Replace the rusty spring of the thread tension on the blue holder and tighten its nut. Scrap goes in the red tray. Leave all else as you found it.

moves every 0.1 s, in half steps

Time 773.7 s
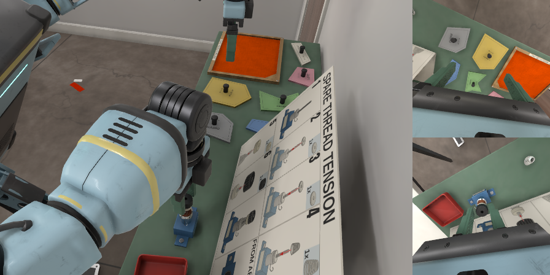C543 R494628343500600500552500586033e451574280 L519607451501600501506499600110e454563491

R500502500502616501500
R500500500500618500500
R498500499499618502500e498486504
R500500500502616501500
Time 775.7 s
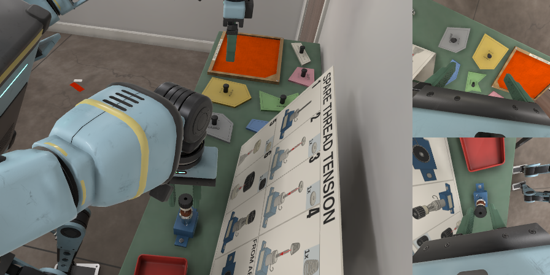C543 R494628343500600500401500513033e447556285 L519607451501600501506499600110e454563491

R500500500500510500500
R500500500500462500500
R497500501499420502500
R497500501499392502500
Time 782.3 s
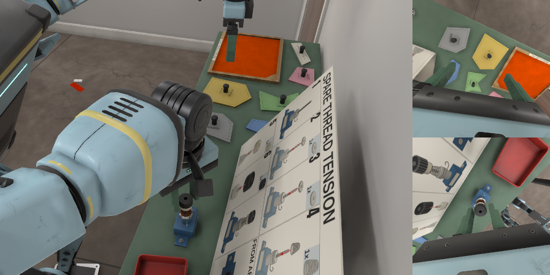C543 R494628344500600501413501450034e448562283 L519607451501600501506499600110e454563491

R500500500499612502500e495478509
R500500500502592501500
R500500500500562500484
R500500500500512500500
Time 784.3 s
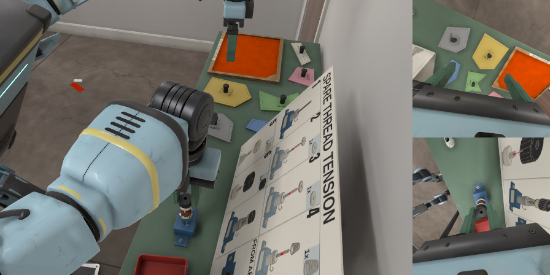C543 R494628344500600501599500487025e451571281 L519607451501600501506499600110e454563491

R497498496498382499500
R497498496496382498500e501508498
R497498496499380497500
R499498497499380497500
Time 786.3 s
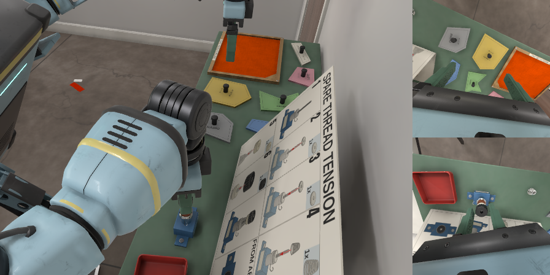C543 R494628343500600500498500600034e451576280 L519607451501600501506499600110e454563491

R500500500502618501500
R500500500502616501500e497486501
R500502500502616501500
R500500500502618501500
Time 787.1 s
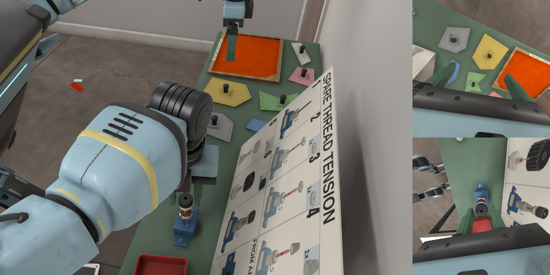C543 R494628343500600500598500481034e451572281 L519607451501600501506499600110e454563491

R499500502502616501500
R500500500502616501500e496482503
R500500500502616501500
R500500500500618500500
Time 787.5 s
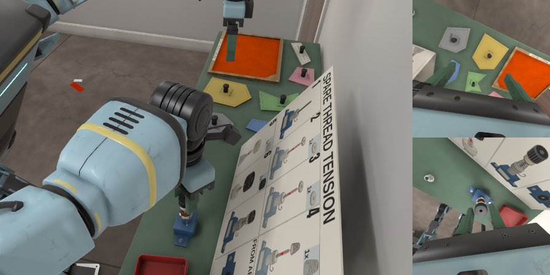C543 R494628343499600500557500418034e450568281 L519607451501600501506499600110e454563491

R500500500500618500500
R500500500500616500500e495480504
R500500500502616501500
R500500500502616501500
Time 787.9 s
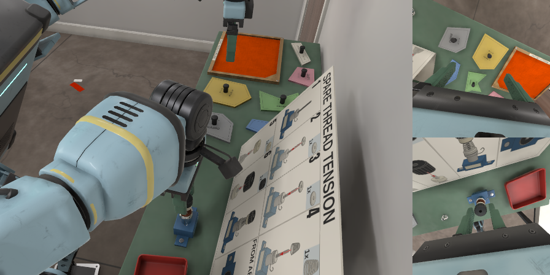C543 R494628343500600500462500407034e449565282 L519607451501600501506499600110e454563491

R500500500502618501500e496480507
R500500500500618500500
R500500500500616500500
R498500499501612503500
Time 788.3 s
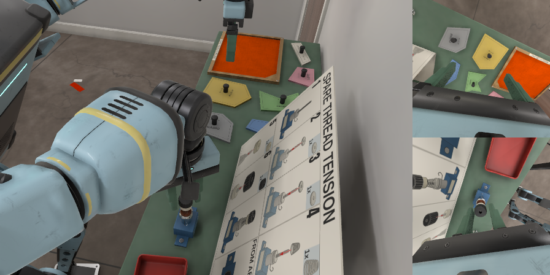C543 R494628343501600500404501471034e448561283 L519607451501600501506499600110e454563491

R500500500502594501500e495480509
R500500500500562500484
R500500500500510500500
R500500500500462500500
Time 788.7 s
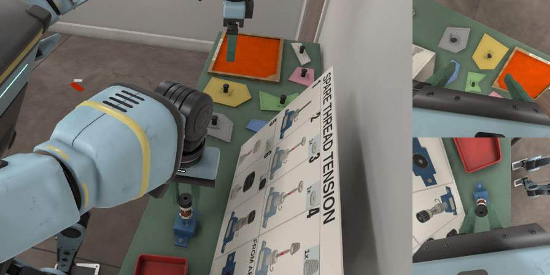C543 R494628343501600500402501518026e448558284 L519607451501600501506499600110e454563491

R497500501500420500500
R497498501499394502500
R497498501498382499500
R496498500498380499490e504518493
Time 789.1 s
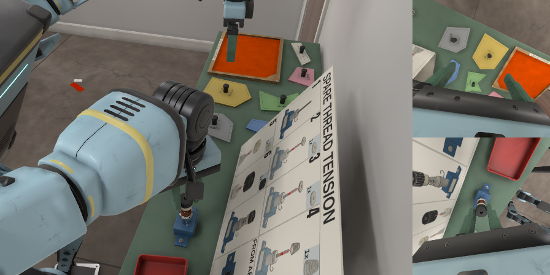C543 R494628343500600500416500447026e449562283 L519607451501600501506499600110e454563491

R496498500500382500500
R496498500500382500500e503514495
R496498500498380499500
R496498500498380499500
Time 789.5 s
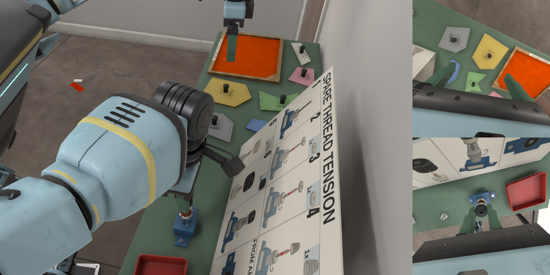C543 R495628344500600500488500401025e449566282 L519607451501600501506499600110e454563491

R494498499497380501500
R494498499497380501500e503510499
R495498497497380501500
R495498497498382499500
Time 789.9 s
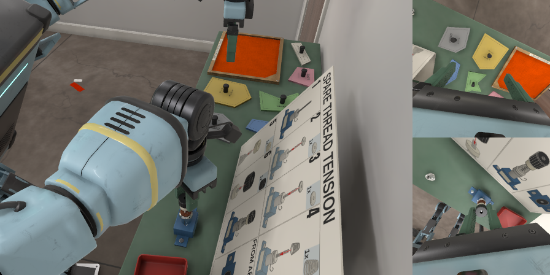C543 R494628344500600501570500428025e450569281 L519607451501600501506499600110e454563491

R495498497498382499500
R495498497498382499500e503510499
R497498496496380498500
R497498496496382498500
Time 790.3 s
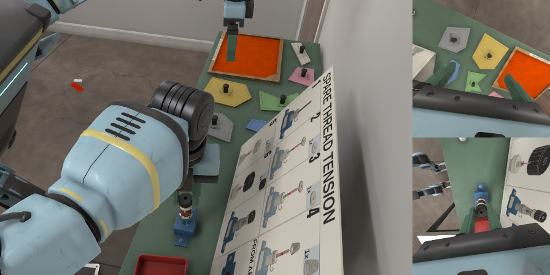C543 R494628344500600500600500508025e451572281 L519607451501600501506499600110e454562491

R497498496498382499500
R497498496498382499500e498508495
R497498496499380497500
R499498497499382497500
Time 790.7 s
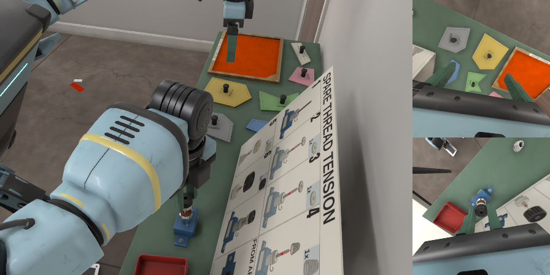C543 R494628344500600500557500582025e451575280 L519607451501600501506499600110e454563491

R499498497498380499500e501510498
R499498497498380499500
R499498497499382497500
R498498499499388497500e500502500
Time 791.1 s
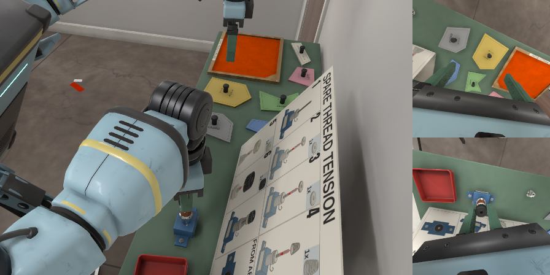C543 R494628344500600500472500596025e451578280 L519607451501600501506499600110e454563491

R500498500498408499500
R500498500498434499500
R500498500498464499500
R500498500498488499500
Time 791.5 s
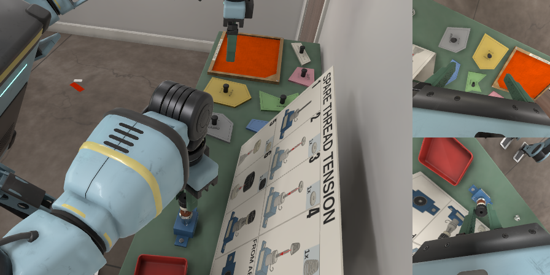C543 R494628343500600500428499569025e452578280 L519607451501600501506499600110e454563491

hold
hold
R500498500498524499510
R500498500500552500508
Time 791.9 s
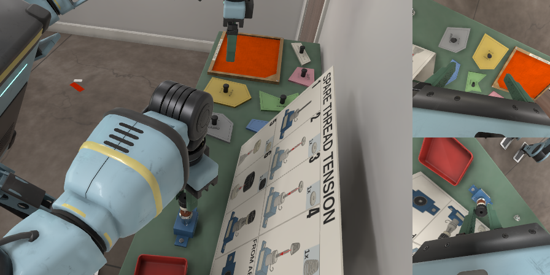C543 R494628343500600500432500573025e452578280 L519607451501600501506499600110e454563491

R500498500500580500500
R498500499500602500500e499490502
R498500499500610500500
R500500500502614501500e497484501
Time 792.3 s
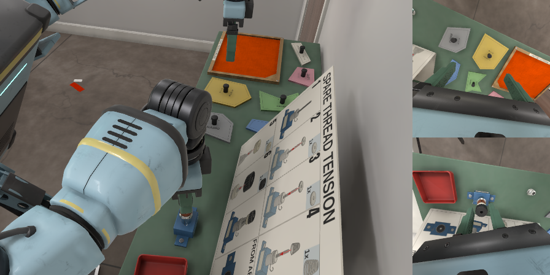C543 R494627343500600500496500600033e451576280 L519607451501600501506499600110e454563491

R500502500502614501500
R500500500502612501500
R500500500502612501500
R500500500500614500500e498484504
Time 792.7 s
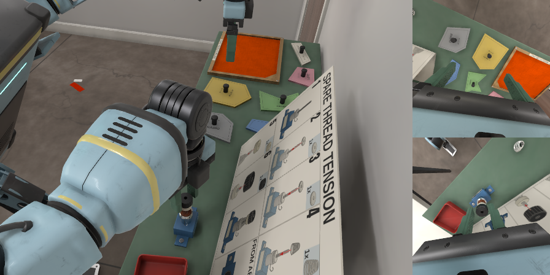C543 R494627343500600500573500568033e451574280 L519607451501600501506499600110e454562491

R500500500499614502500
R500500500502614501500
R500498500502612501500
R498500499502612501500e497488501
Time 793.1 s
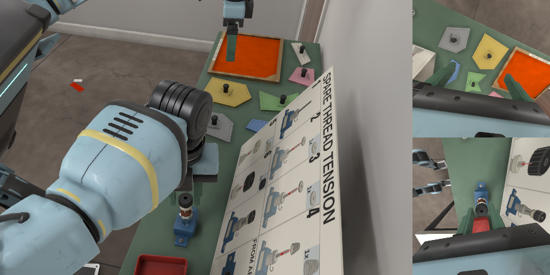C543 R494627343500600500599500489033e451572281 L519607451501600501506499600110e454563491

R500500500500614500500
R500500500500612500500e496482503
R500500500502612501500
R500500500502614501500
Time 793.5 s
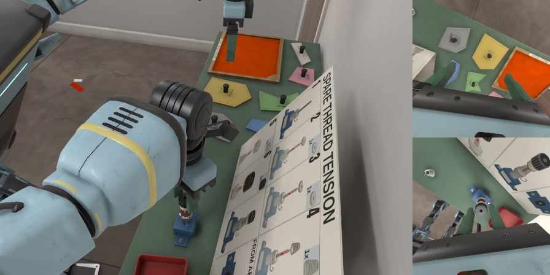C543 R494627343500600500557500418033e450568281 L519607451501600501506499600110e454563491

R500500500500614500500
R500500500500614500500e498480508
R500502500502614501500
R499500502502608501500
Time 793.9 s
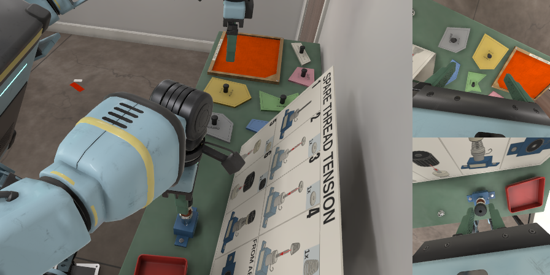C543 R494627343500600500485500401033e449565282 L519607451501600501506499600110e454563491

R500500500500588500500
R500500500500560500481
R500500500500510500500
R499500497499462502500e500500500
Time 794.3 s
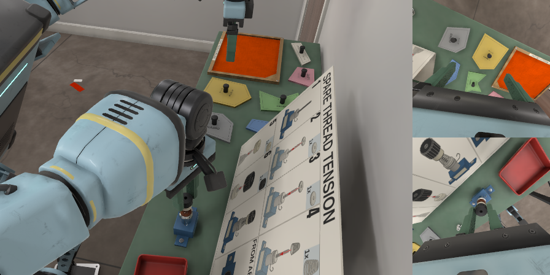C543 R494628344500600500437501422026e449564282 L519607451501600501506499600110e454563491

R499498497499422502500
R499498497498396499500
R499498497498386499500
R498498499498384499500e502512496
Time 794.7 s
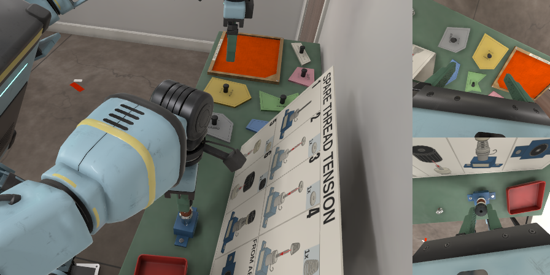C543 R494628344500600500502500400026e450567281 L519607451501600501506499600110e454563491

R498498499498384499500
R498498499498384499500
R498498499498384499500
R498498499499384497500e503510499
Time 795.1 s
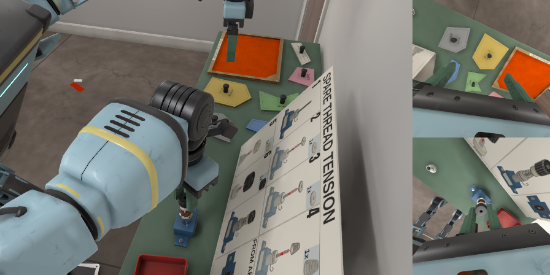C543 R494628343499600500578501437026e450570281 L519607451501600501506499600110e454563491

R498498499499384497500
R497498501499384497500
R497498501498384499500e501508498
R497498501498384499500
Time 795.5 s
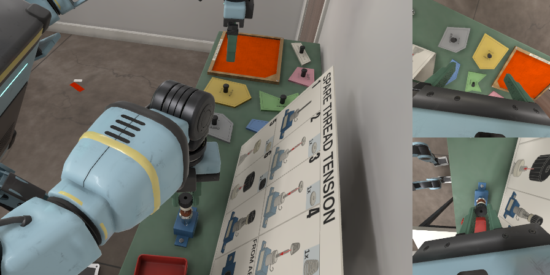C543 R494627343499600500600501509026e451573280 L519607451501600501506499600110e454563491

R497498501499384497500
R497498501499384497500
R496498500499384497500e499504497
R496496500499384497500
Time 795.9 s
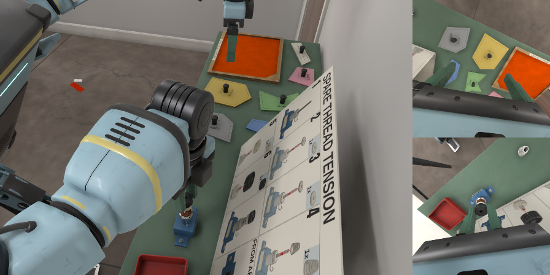C543 R494627343500600500557500582026e451575280 L519607451501600501506499600110e454563491

R496496500498384499500
R496496500497388501500
R496498500499410502500
R496498498499436502500
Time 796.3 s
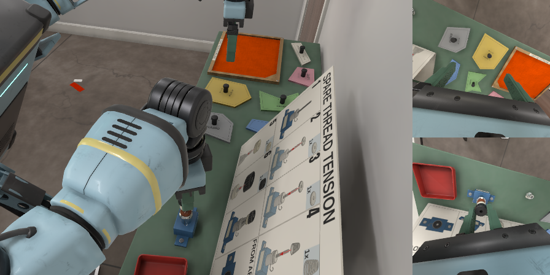C543 R494627344501600500470500595026e451577280 L519607451501600501506499600110e454563491

R496498498499464502500e498496499
hold
hold
hold
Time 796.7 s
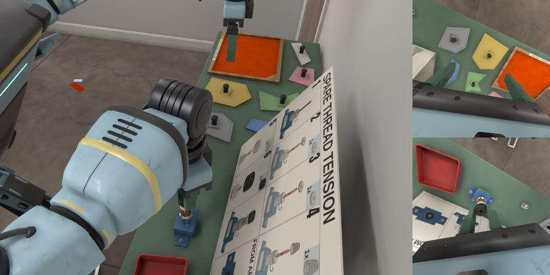C543 R494627344501600500455500589026e451577280 L519607451501600501506499600110e454563491

R497484501
R498470504
R504474518
R509490534
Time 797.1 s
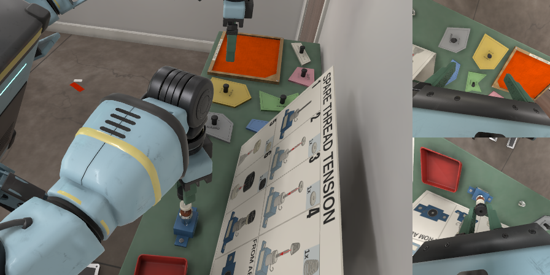C543 R494622345500600500455500589026e452575282 L519607451501600501506499600110e454563490

R515512558
R518530573
R518542573
R517546566
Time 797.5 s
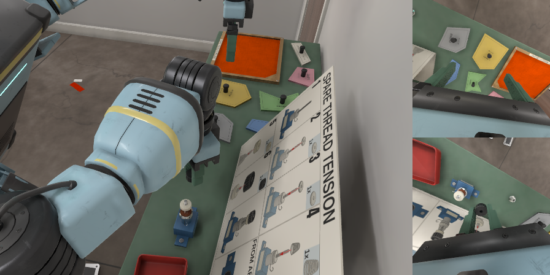C543 R498626357500600500455500589026e458577294 L519607451501600501506499600110e454563491

R511552542
R506556519
R502560505e504524505
R500560500
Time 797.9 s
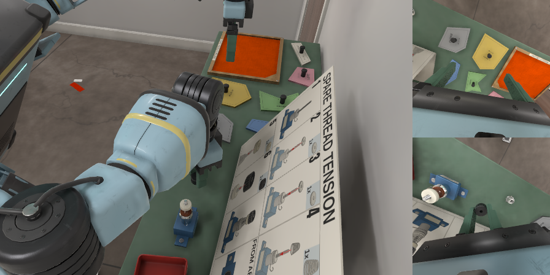C543 R500640365500600500455500589026e461583300 L519607451501600501506499600110e454563491

R500550500
R500534500
R500518500
R500506500
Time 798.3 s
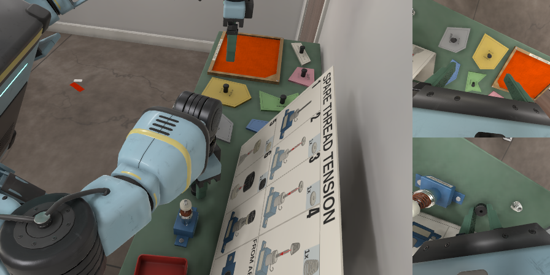C543 R500648365500600500455500589026e461587300 L519607451501600501506499600110e454563491

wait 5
R501502498
hold
hold
R500500500502500501511
hold
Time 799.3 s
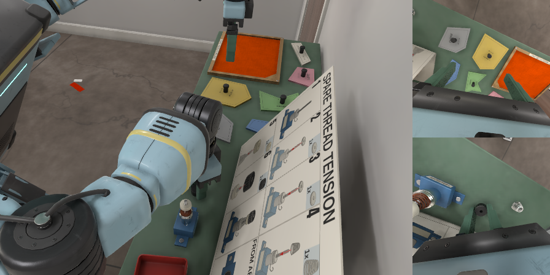C543 R500648365500600500455500589030e461587299 L519607451501600501506499600110e454563491

R500500500500500500500
hold
R500496500
R500480500
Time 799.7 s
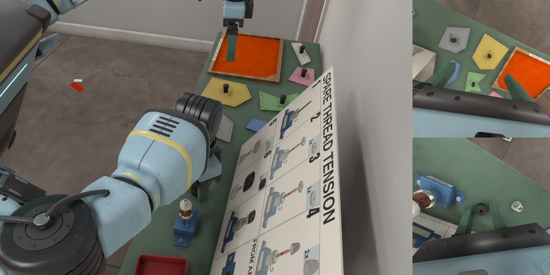C543 R500648365500600500455500589037e461587299 L519607451501600501506499600110e454563491

R500462500
R500446500
R499436497
R497436489
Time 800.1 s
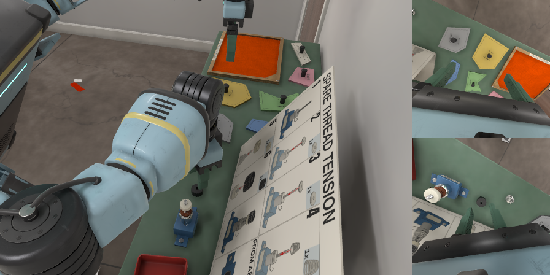C543 R500635364500600500455500589037e460582299 L519607451501600501506499600110e454563491

R493438474
R487446448
R481454424e469474434 Le500500500
R479464421
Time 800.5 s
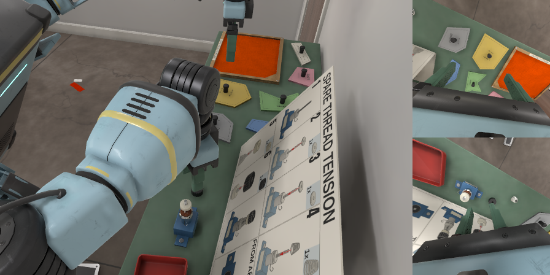C543 R496624352500600501455499589037e456576289 L519607451501600501506499600110e454563491

R482478432
R489506456
R494534477
R498546492
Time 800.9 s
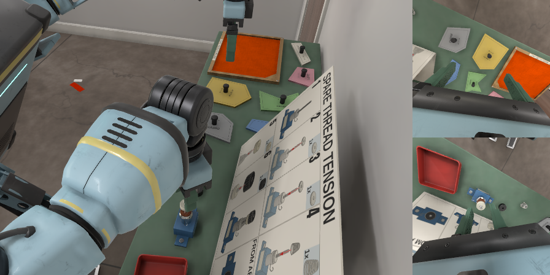C543 R494627343500600501455499589037e452577280 L519607451501600501506499600110e454563491

R499538497
R500522500
hold
hold
hold
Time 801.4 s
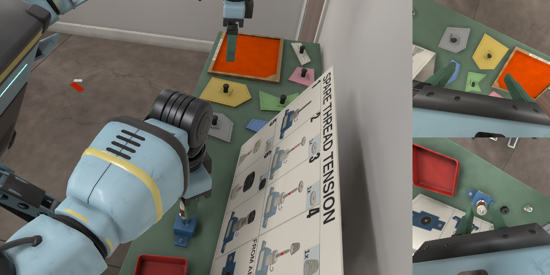C543 R494631343500600500455499589037e452580280 L519607451501600501506499600110e454563491

R500500500498500499476
hold
R500500500500500500500
hold
R500500500
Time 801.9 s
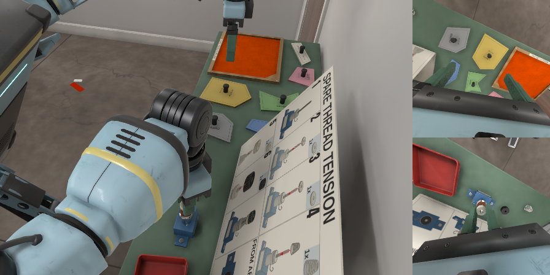C543 R494631343500600500455500589021e452579280 L519607451501600501506499600110e454563491

hold
R500492500
R500478500
R499464502
R498458504
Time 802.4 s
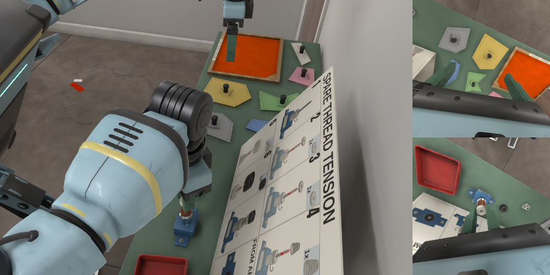C543 R494627343500600500455500589021e452578280 L519607451501600501506499600110e454563491

R493468512
R488486527e504484514
R481506549
R472524566
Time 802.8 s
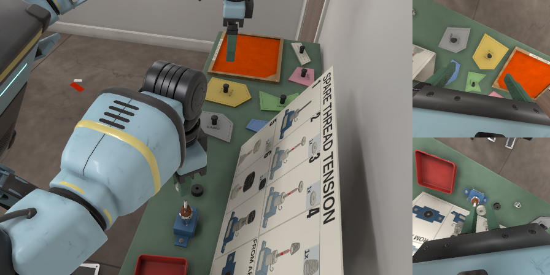C543 R491623349500600500455500589021e453574284 L519607451501600501506499600110e454563491

R470538570
R472544565
R480548546
R489556526
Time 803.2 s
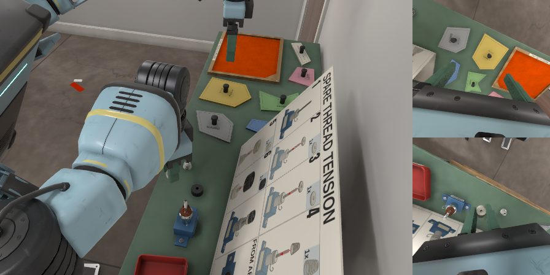C543 R486632363500600499455501589021e458578292 L519607451501600501506499600110e454563491

R495558509
R499560502e503526499
R500554500e501520498
R500542500
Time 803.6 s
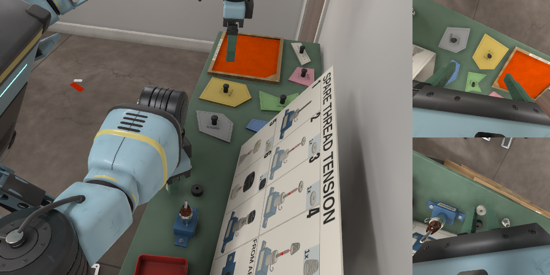C543 R485645364500600499455500590021e458584293 L519607451501600501506499600110e454563491

R500526500
hold
R500502500
hold
hold
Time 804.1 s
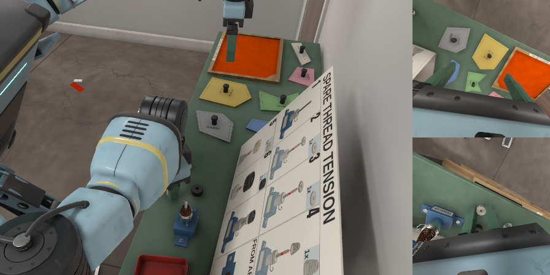C543 R485649364500600500455501589021e459586293 L519607451501600501506499600110e454563491

R500500500500500500513
hold
hold
hold
